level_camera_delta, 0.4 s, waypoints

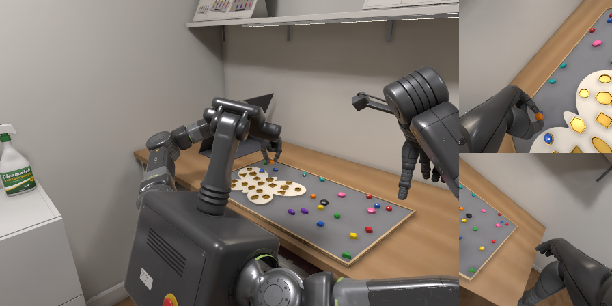R 352 316 597, 0 100 0, 77 0 63, 96, tips 15 -12 123, 21 106 124, 4 106 125, -13 107 122, -28 104 102. L 131 491 1181, 0 100 0, -93 0 -37, 5, tips 15 -33 124, 16 -62 125, 6 -44 65, -10 -42 58, -22 -41 52. Base. Camera 561, -2 36 93, 100 6 0

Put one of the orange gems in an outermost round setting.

R500500501500500500500 L424512530500496500495t500496499i500504499m500500501r500500502l500501502 B500500500
